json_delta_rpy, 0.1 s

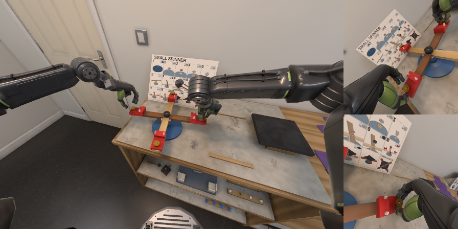R 495 -123 135, 0 0 -100, 72 -69 0, 21, tips 14 29 124, 24 63 125, 6 66 125, -10 43 56, -22 42 51. L 536 231 163, 0 -1 -100, -80 60 0, 33, tips 15 -23 124, 24 -70 125, 6 -70 125, -10 -40 66, -22 -39 59. Base. Head 3 44. Camera 106 6 511, 72 4 -69, 5 -100 0

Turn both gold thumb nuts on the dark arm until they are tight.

{"right": {"position": {"x": 0.0, "y": -0.2, "z": 7.3}, "grip": 0.36, "thumb": {"thumb_x": 0.1, "thumb_y": -2.1, "thumb_z": 0.0}, "index": {"index_x": 0.1, "index_y": 2.7, "index_z": 0.6}, "middle": {"middle_x": -0.1, "middle_y": 1.1, "middle_z": 0.0}, "ring": {"ring_x": 0.1, "ring_y": -1.2, "ring_z": 3.1}, "little": {"little_x": 0.0, "little_y": -1.1, "little_z": 2.4}}, "left": {"position": {"x": 0.1, "y": 0.0, "z": 4.8}, "grip": 0.35, "middle": {"middle_x": 0.0, "middle_y": -1.5, "middle_z": -0.2}}}
